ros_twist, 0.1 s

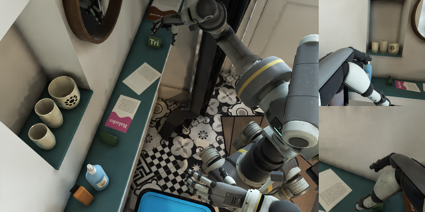R 302 -527 159, 38 0 -92, 55 -80 23, 74, tips 13 -5 105, 20 81 107, 5 83 105, -8 34 55, -17 33 50. L 492 6 258, -3 -82 -57, -88 30 -38, 81, tips 13 10 103, 18 -89 104, 3 -89 105, -11 -90 102, -24 -88 86. Camera 696 116 954, -25 -42 -87, -86 51 0

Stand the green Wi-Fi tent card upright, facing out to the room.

right_twist: {linear: {x: 0.019, y: -0.055, z: -0.047}, angular: {x: -0.29, y: 0.61, z: 0.04}}
right_gripper: {position: 0.075}
right_thumb: {thumb_x: 0.000, thumb_y: 0.000, thumb_z: 0.000}
right_index: {index_x: 0.000, index_y: 0.000, index_z: 0.000}
right_middle: {middle_x: 0.000, middle_y: 0.000, middle_z: 0.000}
right_ring: {ring_x: 0.000, ring_y: 0.000, ring_z: 0.000}
right_little: {little_x: 0.000, little_y: 0.000, little_z: 0.000}
left_twist: {linear: {x: 0.000, y: 0.000, z: 0.000}, angular: {x: 0.00, y: 0.00, z: 0.00}}
left_gripper: {position: 0.081}
left_thumb: {thumb_x: 0.000, thumb_y: 0.000, thumb_z: 0.000}
left_index: {index_x: 0.000, index_y: 0.000, index_z: 0.000}
left_middle: {middle_x: 0.000, middle_y: 0.000, middle_z: 0.000}
left_ring: {ring_x: 0.000, ring_y: 0.000, ring_z: 0.000}
left_little: {little_x: 0.000, little_y: 0.000, little_z: 0.000}
